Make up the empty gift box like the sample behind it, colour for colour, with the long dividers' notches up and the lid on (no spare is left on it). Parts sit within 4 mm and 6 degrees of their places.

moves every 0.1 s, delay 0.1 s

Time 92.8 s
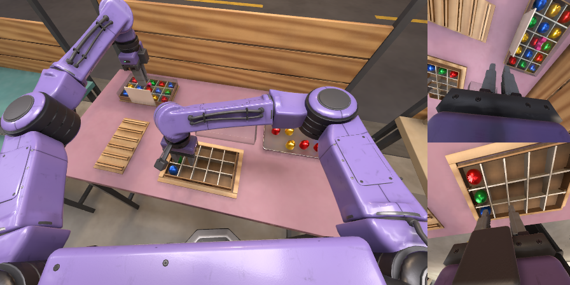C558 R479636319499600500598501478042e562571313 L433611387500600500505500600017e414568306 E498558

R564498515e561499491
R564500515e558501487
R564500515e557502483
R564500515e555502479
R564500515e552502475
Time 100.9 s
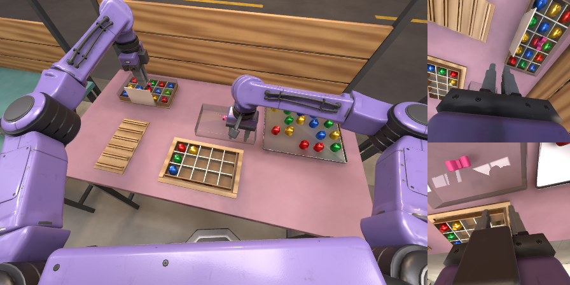C558 R527635342500600500598501478042e600573301 L433611387500600500505500600017e415568306 E498558

R567501509e540501468
R567501509e534502469
R567500509e531501469
R566500509e527501469
R566500509e524502470
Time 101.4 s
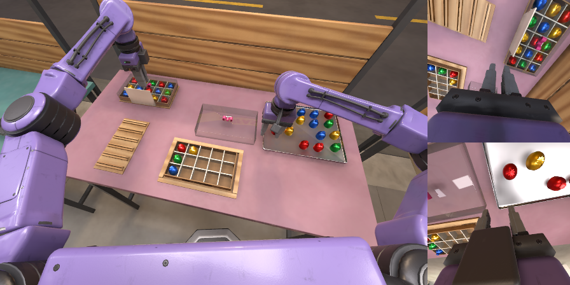C558 R556635346500600500598500478042e616573287 L433611387500600500505500600017e415568306 E498558

R566500509e521501471
R566500509e517502474
R566500509
R566501509
R565503509
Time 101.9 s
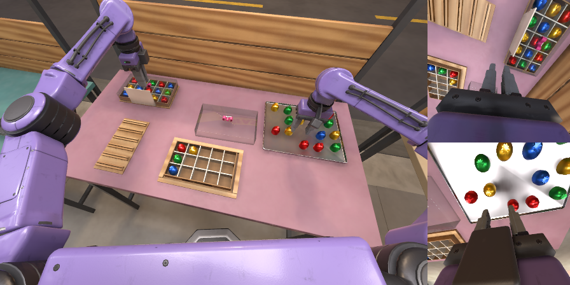C558 R586636350500600500598500478042e623574275 L433612387500600500505500600017e414568306 E498558

R561506508
R554509507
R541512505
R527513504
R513510502
